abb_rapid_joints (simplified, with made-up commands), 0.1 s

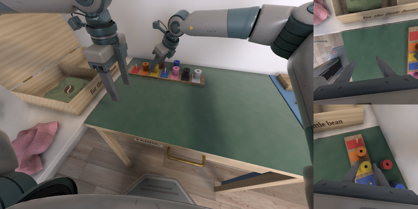R joints 107 14 -103 83 -78 55 11, 709 90 838, 25 40 -88, 85 -53 0, 51. L joints 121 43 -93 128 118 -90 -13, 428 177 913, 0 0 -100, 99 -12 0, 80. Torso joints 472. Base. Camera 132 10 1194, 64 8 -76, 12 -99 0
T_ROB_R: MoveAbsJ [106.6,13.6,-103.4,83.3,-78.2,55.2,10.8], v10, fine, tool0;
T_ROB_R: g_MoveTo 50.6;
T_ROB_L: MoveAbsJ [120.5,43.0,-93.4,127.8,118.0,-90.4,-12.9], v10, fine, tool0;
T_ROB_L: g_MoveTo 80.2;
Set_torso [472.2];
Set_base [0.0,0.0,0.0];

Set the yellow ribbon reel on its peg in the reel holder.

T_ROB_R: MoveAbsJ [106.5,13.5,-103.4,83.2,-78.2,55.2,10.8], v10, fine, tool0;
T_ROB_R: g_MoveTo 50.3;
Set_base [-0.1,0.0,0.0];
